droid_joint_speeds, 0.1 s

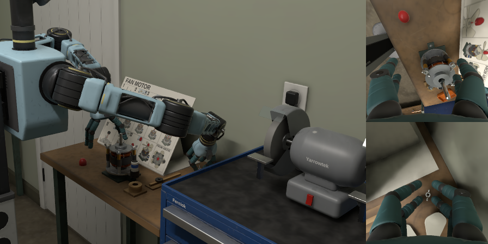R joints 69 40 -89 64 105 -50 38, 603 -190 25, 21 45 -87, 91 -42 0, 18, tips 19 -17 131, 19 17 131, -19 17 131, -19 -17 131. L joints 97 23 -106 124 84 -70 -92, 327 3 128, 6 -10 -99, 97 -23 8, 112, tips 19 65 131, 19 -64 131, -19 -64 131, -19 64 131. Torso joints 731. Base. Camera -509 -1252 705, 66 68 -32, 73 -68 3

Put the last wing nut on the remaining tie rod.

[0.00, 0.00, 0.00, 0.00, 0.00, 0.00, 0.00, 0.88, 0.000, 0.041, 0.000, 0.000, -0.036, -0.001, 0.000, -0.046, 0.003, 0.000, 0.051, -0.005, 0.01, 0.04, 0.01, 0.04, 0.01, -0.01, 0.00, 0.01, 0.000, -0.049, 0.005, 0.000, 0.058, 0.007, 0.000, 0.059, 0.006, 0.000, -0.059, 0.007, 0.000, 0.000, 0.000, 0.00]
